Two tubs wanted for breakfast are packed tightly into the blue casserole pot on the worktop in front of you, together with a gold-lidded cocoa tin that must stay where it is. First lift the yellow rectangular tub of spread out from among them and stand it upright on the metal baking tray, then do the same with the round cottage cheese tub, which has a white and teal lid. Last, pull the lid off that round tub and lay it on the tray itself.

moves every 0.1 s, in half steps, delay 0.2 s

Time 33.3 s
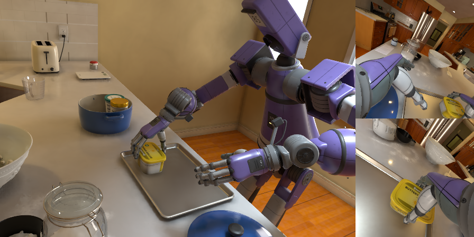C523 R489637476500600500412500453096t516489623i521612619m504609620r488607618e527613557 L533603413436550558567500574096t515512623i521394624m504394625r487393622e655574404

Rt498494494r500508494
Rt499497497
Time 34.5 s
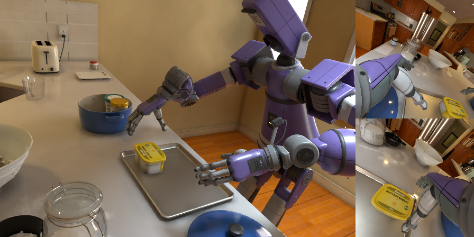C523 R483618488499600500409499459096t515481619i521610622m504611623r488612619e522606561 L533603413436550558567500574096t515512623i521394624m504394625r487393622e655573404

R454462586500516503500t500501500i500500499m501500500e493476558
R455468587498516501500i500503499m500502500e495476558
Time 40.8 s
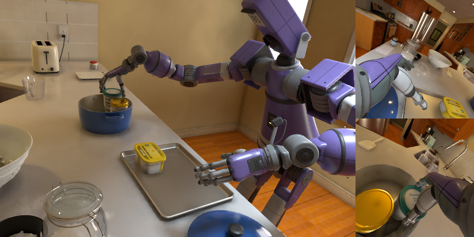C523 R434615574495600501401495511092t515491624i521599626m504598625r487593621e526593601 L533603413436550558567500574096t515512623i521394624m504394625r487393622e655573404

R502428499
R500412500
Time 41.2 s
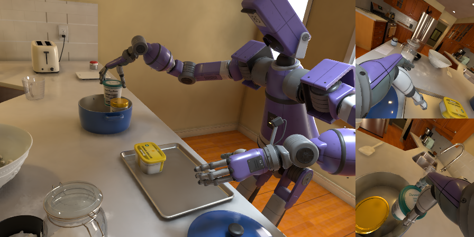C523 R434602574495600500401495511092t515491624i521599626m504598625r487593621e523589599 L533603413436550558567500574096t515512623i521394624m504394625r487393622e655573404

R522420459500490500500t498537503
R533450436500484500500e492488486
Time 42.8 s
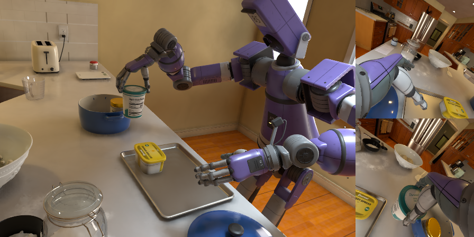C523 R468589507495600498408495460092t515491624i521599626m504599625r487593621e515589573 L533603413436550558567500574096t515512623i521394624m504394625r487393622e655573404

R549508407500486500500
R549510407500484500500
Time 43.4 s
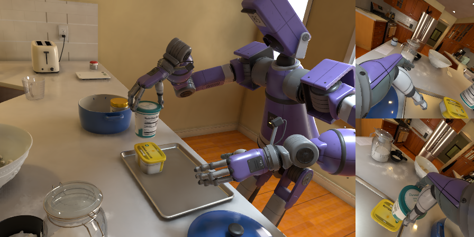C523 R484593477495600497417495445092t515491624i521599626m504599625r487593621e516591553 L533603413436550558567500574096t515512623i521394624m504394625r487393622e655573404

R547510409500484500500e508478450
R549508407498486501500e504460455
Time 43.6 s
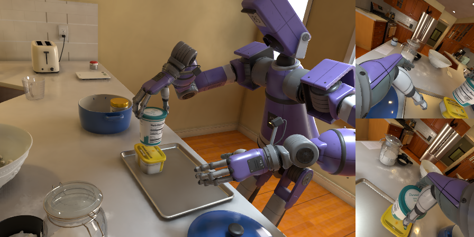C523 R490594466496600498420495441092t515491624i521599626m504599625r487593621e518591545 L533603413436550558567500574096t515512623i521394624m504394625r487393622e655573404

R548508410497486500500e509466451
R549508407499486498500e522478439
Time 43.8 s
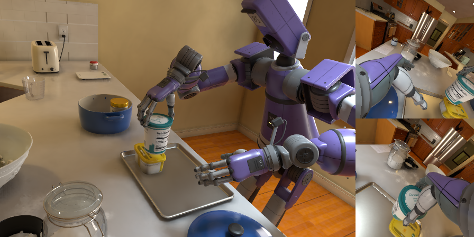C523 R495596456496600498423495436092t515491624i521599626m504599625r487593621e519589539 L533603413436550558567500574096t515512623i521394624m504394625r487393622e655574404

R549514407499486498500e530488433
R539528422498488501500e529500449
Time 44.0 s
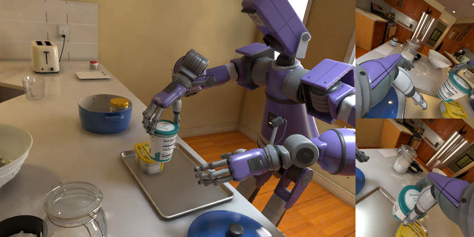C523 R500597446496600497427495432092t515491624i521599626m504599625r487593621e520585534 L533603413436550558567500574096t515512623i521394624m504394625r487393622e655573404

R529556442498490501500e523514471
R516570468e509518496
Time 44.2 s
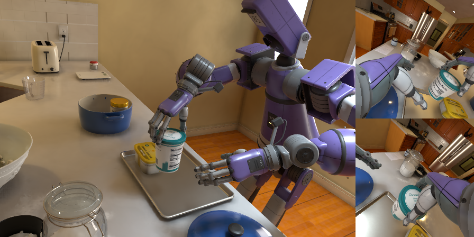C523 R505599436497600497430495428092t515491624i521599626m504599625r487593621e523583526 L533603413436550558567500574096t515512623i521394624m504394625r487393622e655573404

R504570492e501524512
R500558503e501528514
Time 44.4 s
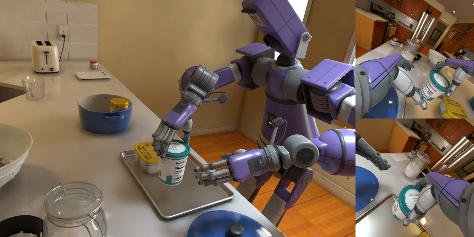C523 R508607430496600497433495426092t515491624i521599626m504599625r487593621e526584522 L533603413436550558567500574096t515512623i521394624m504394625r487393622e655573404

R500542503
R501524502
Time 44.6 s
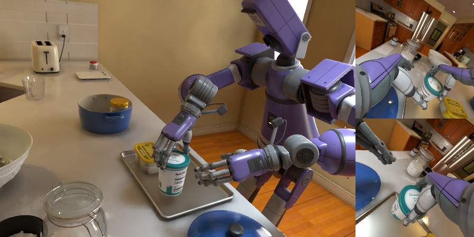C523 R508614430496600496433495426092t515491624i521599626m504599625r487593621e526587523 L533603413436550558567500574096t515512623i521394624m504394625r487393622e655573404

R500508500t500534503r501496501
hold
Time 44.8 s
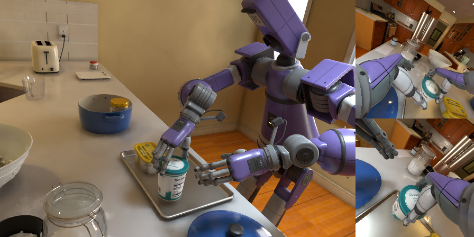C523 R508619430496600496433495426092t515491624i521599626m504599625r487593621e527590524 L533603413436550558567500574096t515512623i521394624m504394625r487393622e655573404

hold
hold
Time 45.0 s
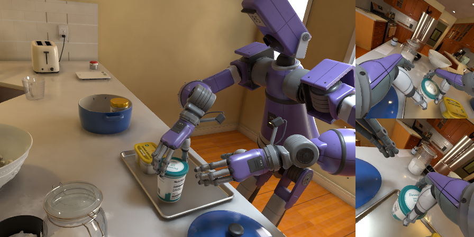C523 R508619430496600496433495426092t515491624i521599626m504599625r488593622e527590524 L533603413436550558567500574096t515512623i521394624m504394625r487393622e655573404

R501506502
R501516502
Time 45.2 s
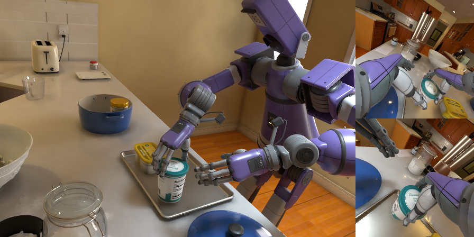C523 R508619430496600496433495426092t515491624i521599626m504599625r488593622e527590524 L533603413436550558567500574096t515512623i521394624m504394625r487393622e655573404

R500520500
R500516500
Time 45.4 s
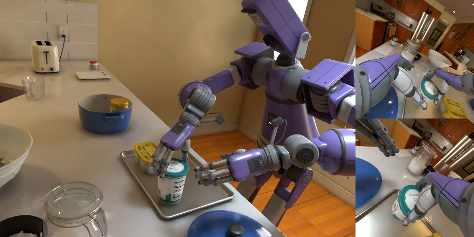C523 R508621430497600496433495426092t515491624i521599626m504599625r488593622e527591524 L533603413436550558567500574096t515512623i521394624m504394625r487393622e655573404

R500508500
R500504503
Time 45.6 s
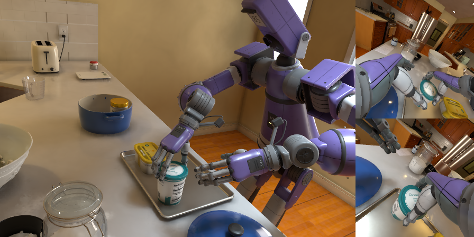C523 R508623430496600496433495426092t515491624i521599626m504599625r488593622e527592524 L533603413436550558567500574096t515512623i521394624m504394625r487393622e655573404

hold
hold
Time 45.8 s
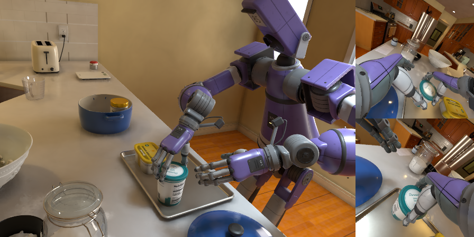C523 R508623430496600496433494426092t515491624i521599626m504599625r488593622e527593525 L533603413436550558567500574096t515512623i521394624m504394625r487393622e655573404

R500496500500500500500
hold
R500498500
hold
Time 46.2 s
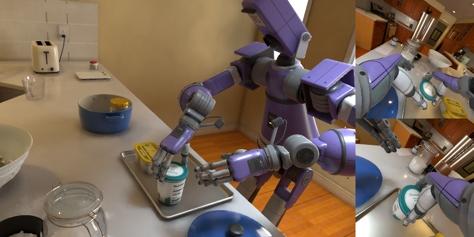C523 R508623430496600496433494426092t515491624i521599626m504599625r488593622e527593524 L533603413436550558567500574096t515512623i521394624m504394625r487393622e655573404

R500496500
hold
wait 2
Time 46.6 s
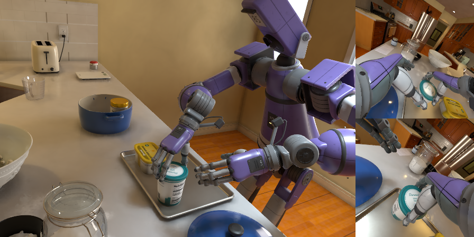C523 R508623430496600496433494426092t515491624i521599626m504599625r488593622e527593524 L533603413436550558567500574096t515512623i521394624m504394625r487393622e655573404

R500500500t500523503i500486502m499489500r500498500 L482510516
Rt500507502i500496501m500497500r500499500 L462524533
Rt500499500i500501500m500501500r500501500 L454548539
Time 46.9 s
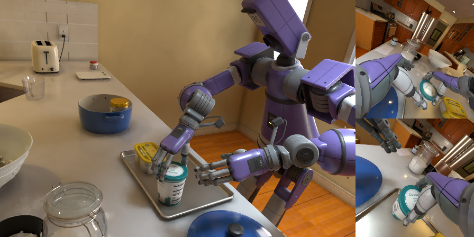C523 R508623430496600496433494426092t515491624i521599626m504599625r488593622e527592524 L533603413436550558567500574096t515512623i521394624m504394625r487393622e655573404

Rt500499499i500501500m500502500r500502500 L455568533
Rt500500499i500501500m500502500r500503500 L462578526
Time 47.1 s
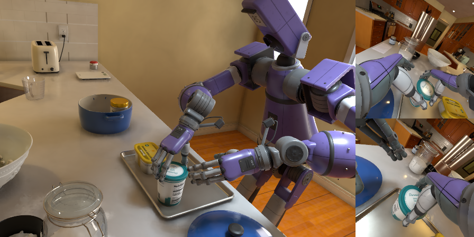C523 R508623430496600496433494426095t515489623i521600625m504599625r488594622e527593524 L528607417436550558567500574096t515512623i521394624m504394625r487393622e651577403

Rt500499499i500502500m500502500r500503500 L472576516
Rt500494497i500507498m500507499r500507500 L481564511
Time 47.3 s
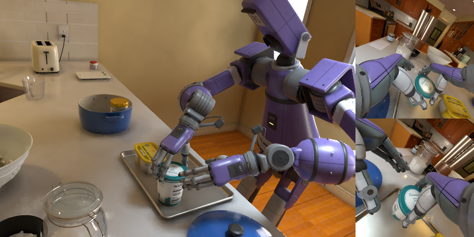C523 R508623430496600496433494426096t515489623i521601625m504601625r488595622e527593524 L523615421436550558567500574096t515512623i521394624m504394625r487393622e646583404

Ri500508497m500509498r500512499 L488546507
R501502502t500497499i500505498r500512498 L494524502
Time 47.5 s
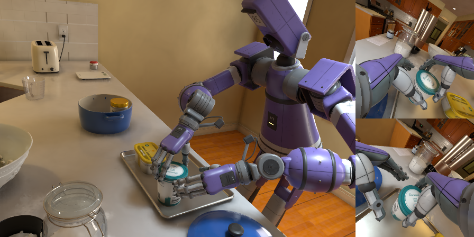C523 R508623430496600496433494426096t515488622i521604625m504602625r488597622e527593524 L520623422436550559567500574096t515512623i521394624m504394625r487393622e642589405

Rt500500501 L498506501
Rt500501501i500502499r500503498 L500500500
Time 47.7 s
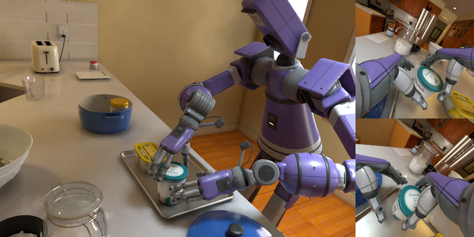C523 R508623430496600496433494426096t515483620i521608623m504608624r487606622e527593524 L519628423436550559567500574096t515512623i521394624m504394625r487393622e640593406

R498502501r500501499
hold
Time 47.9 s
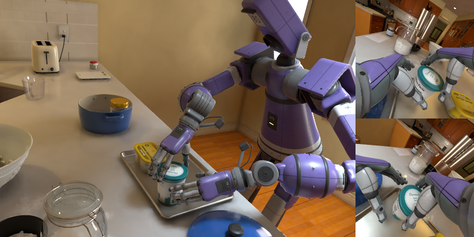C523 R508623430496600496433494426096t515483621i521608623m504610623r487610620e527593525 L519628423436550558567500574096t515512623i521394624m504394625r487393622e640594406

R500500500i500503498
L498500501
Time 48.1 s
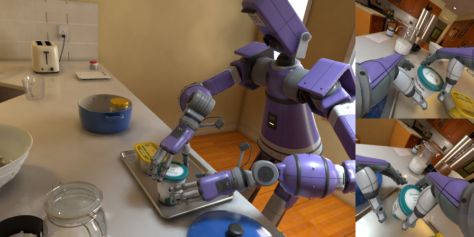C523 R508624430496600496433494426096t515484621i521607624m504610623r487611619e527593525 L519628423436550558567500574096t515512623i521394624m504394625r487393622e640594406

L491510504
Ri500504498 L483520510
L475526516
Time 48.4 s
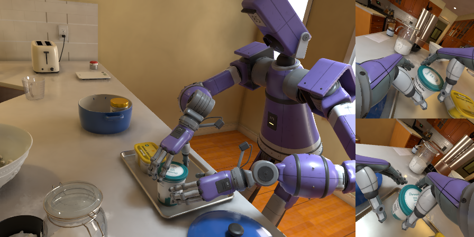C523 R508624430496600496433494426096t515484621i521607624m504610623r487611619e527593525 L519628423436550558567500574096t515512623i521394624m504394625r487393622e640594406

L471526518r500502500
L474524519t500495501i500503501m500502500
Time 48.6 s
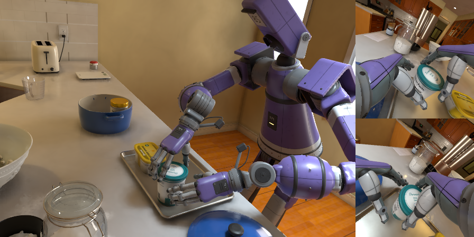C523 R508624430496600496433494426096t515484621i521607624m504610623r487611619e527593525 L517630424436550558567500574096t515512623i521394624m504394625r487393622e638596407

L477518519t500498501i500502501r500502500
L479512518t500493502i500505501m500504500r500501500
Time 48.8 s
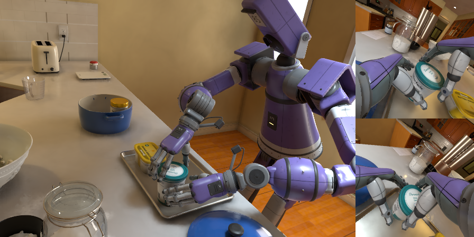C523 R508624430496600496433494426096t515484621i521607624m504610623r487611619e527593525 L514633426436550558567500574096t515512623i521394624m504394625r487394622e635599408

L482508516t500501500i500501500m500501500e483512507
L491504509e490504503
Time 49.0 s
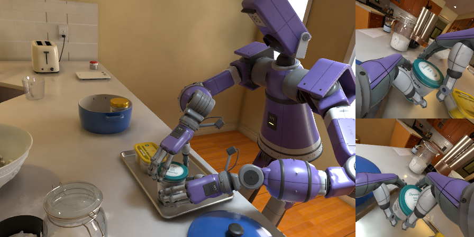C523 R508624430496600496433494426096t515484621i521607624m504610623r487611619e527593525 L512635428436550558567500574096t515509624i521396625m504395625r488395622e633602410

Li500496499e498502501
Li500495499
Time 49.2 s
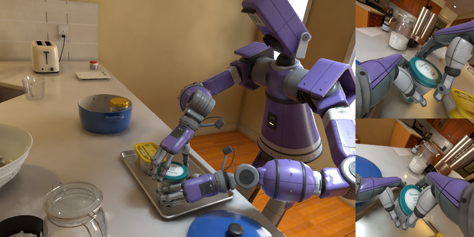C523 R508624430496600496433494426096t515484621i521607624m504610623r487611619e527593525 L509636430436550558567500574093t515507625i521401626m504397625r488396622e631604411

Rt500503501i500496501m500497501r500498501 Lt500497500i500495498m500503500r500503500
Rt500509503i500491502m500491502r500492502 Lt500491500i500498499m500508500r500508500
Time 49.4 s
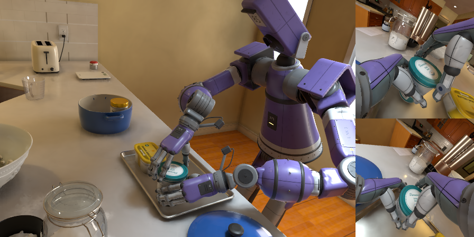C523 R508624430496600496433494426096t515484621i521607624m504610623r487611619e527593525 L509636430436550558567500574096t515509624i521400626m504396625r488396622e630604411

Rt500512503i500495502m500488502r500489502 Lt500487500m500512500r500512500
Rt500503501i500503499m500490501r500490501 Lt500488500m500512500r500512500
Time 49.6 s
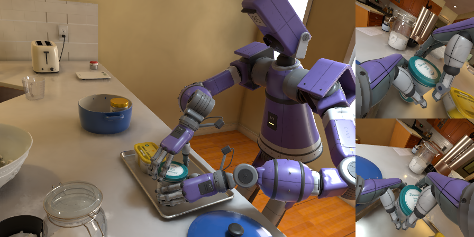C523 R508624430496600496433494426096t515485622i521605624m504609624r487610620e527593525 L509636430436550558567500574096t515508624i521398625m504397625r488397622e630604411

Rt500497499m500489500r500489500 Lt500498500m500507500r500506500
Rt500503501i500497501m501500500r500497500 Lt500487501i500504501m500500501r500497500
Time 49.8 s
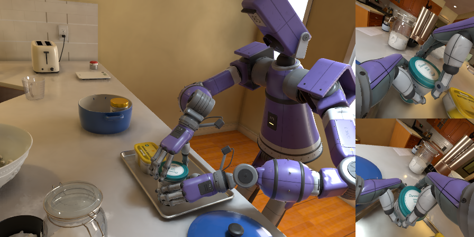C523 R508623430496600496433494426096t515488623i521601626m504602625r487603621e527593525 L509636430436550558567500574084t515501624i521400626m504405625r488404622e630604411

Rt500519503i500489502m500498500 Lt501472500i500512503m500503500
Rt500535503i500482503m500494500 Lt502460496i500517503m500507499
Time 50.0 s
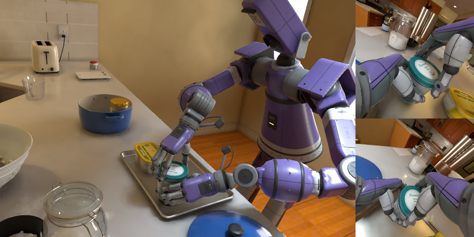C523 R508624430496600496433494426096t516488623i521602625m504597625r488596621e527593525 L509636430436550558567500574080t515500624i521400626m504409625r488410622e630604411

Rt501536502i499481503m500490500 Lm500509499
Rt501535502i499478502m500482499r500499500 Lt502463495i500517502m500511499r500501500
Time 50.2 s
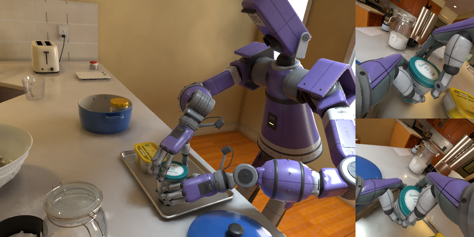C523 R508624430496600496433494426094t515490623i521600626m504598625r487596621e527593525 L509636430436550558567500574077t515498625i521403627m504408626r488406622e630604411

Rt502537503i499473501m500481499r500494500
hold
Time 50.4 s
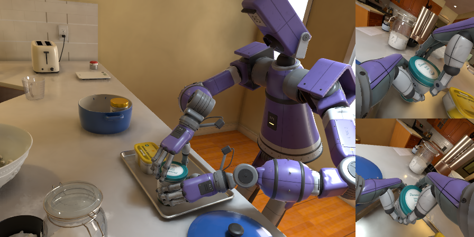C523 R508624430496600496433494426091t515494624i522601626m504599625r487596622e527593525 L509636430436550558567499574076t515496625i521403627m504408625r488406622e630604411

Rt502540502i498477500r500494500 Lm500512499r500501500
R500500500500500500500
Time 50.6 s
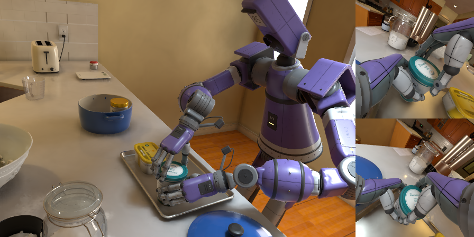C523 R508624430496600496433494426091t515492624i522598626m503598625r487595621e527593525 L509636430436550559567499574075t515496625i521405627m504408625r488406622e630604411

R500494500
R500484500
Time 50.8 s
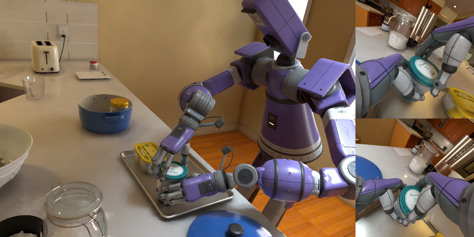C523 R508623430496600496433495426091t515491624i522597626m503598625r487593621e527593525 L509636430436550559568500574074t515495625i521405627m504408625r488407622e630604411

R502476499
R502468499 L499500498500498500500
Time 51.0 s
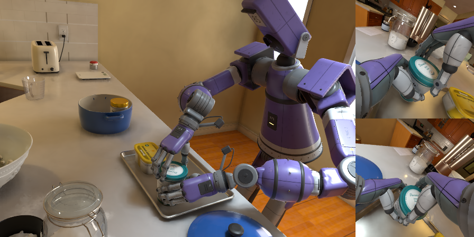C523 R508623430497600496433495426091t515492624i522597625m503598625r487593621e527592525 L509636430436550559568500574074t515495625i521405627m504408625r488407622e630604411

R500476500
R500480500
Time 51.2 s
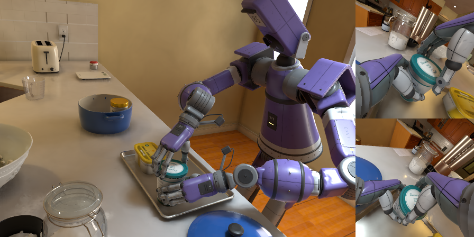C523 R508621430496600496433494426091t516492624i521597625m503598625r487593621e527591524 L509636430436550558567500574074t515495625i520405627m504408625r488407622e630604411

R500486500
Rt499540502m502483499r501495500
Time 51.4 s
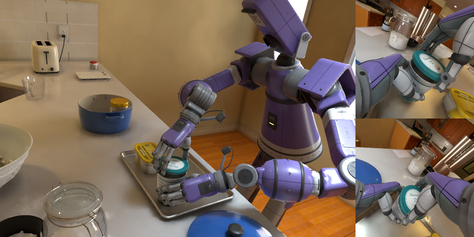C523 R508618430496600496433494426091t516492624i521597625m503598625r487593621e527590524 L509636430436550558567499574074t515495625i520405627m504408625r488407622e630604411

hold
hold
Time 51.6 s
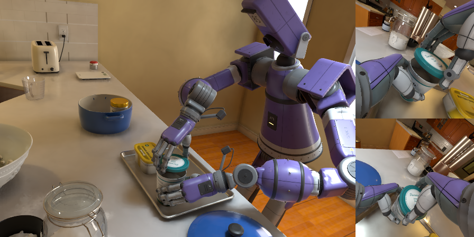C523 R508616430496600496433494426091t516492624i521597625m503598625r487593621e527589524 L509636430436550558567499574074t515495625i520405627m504408625r488407622e630604411

R507490512 Lt501482499i500507501m500506500
R514482529502500499500 Lt500499500i500501500m500501500
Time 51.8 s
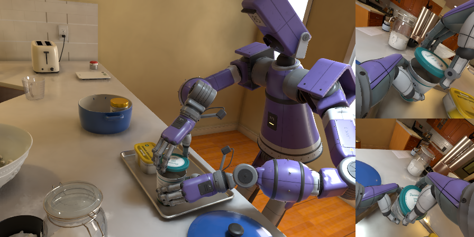C523 R508616430496600496433494426091t516492624i521597625m503598625r487593621e527589524 L509636430436550558567500574074t515495625i520405627m504408625r488407622e630604411

R523488552 Lt500501500i500499500m500499500r500499500
R534500570502500499500 L501500502t500501500i500499500m500499500r500498500
